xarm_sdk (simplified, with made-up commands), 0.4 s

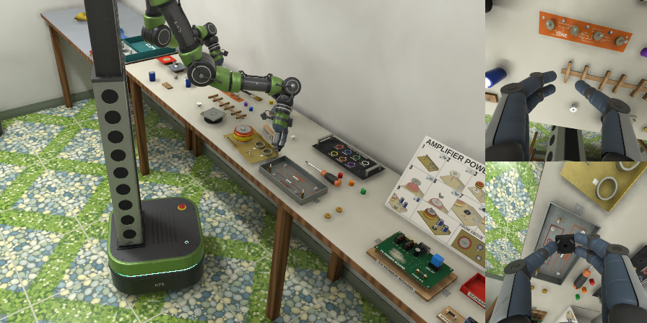R 517 -322 130, 0 0 -100, 57 82 0, 24, tips 0 -21 146, 12 20 146, -12 20 146. L 373 385 106, -1 1 -100, 54 -84 -2, 28, tips 0 22 145, 12 -23 146, -12 -23 146. Base. Camera 46 -1742 1101, 18 79 -58, 98 -20 4
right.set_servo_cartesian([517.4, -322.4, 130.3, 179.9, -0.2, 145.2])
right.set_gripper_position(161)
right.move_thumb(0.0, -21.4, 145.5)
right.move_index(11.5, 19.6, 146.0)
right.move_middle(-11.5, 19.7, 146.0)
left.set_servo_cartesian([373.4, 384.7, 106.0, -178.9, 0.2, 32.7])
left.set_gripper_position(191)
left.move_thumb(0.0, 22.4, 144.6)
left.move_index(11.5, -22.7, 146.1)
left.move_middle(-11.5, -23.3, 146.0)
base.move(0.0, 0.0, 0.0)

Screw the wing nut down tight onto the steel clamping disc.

right.set_servo_cartesian([517.4, -322.2, 130.4, 179.9, -0.1, 145.2])
right.set_gripper_position(62)
right.move_thumb(0.0, -9.4, 141.9)
right.move_index(11.5, 9.4, 142.4)
right.move_middle(-11.5, 9.4, 142.5)
left.set_servo_cartesian([316.4, 506.8, 108.9, -178.9, 0.0, 46.1])
left.set_gripper_position(217)
left.move_thumb(0.0, 25.4, 145.6)
left.move_index(11.5, -24.3, 146.8)
left.move_middle(-11.5, -23.6, 146.1)
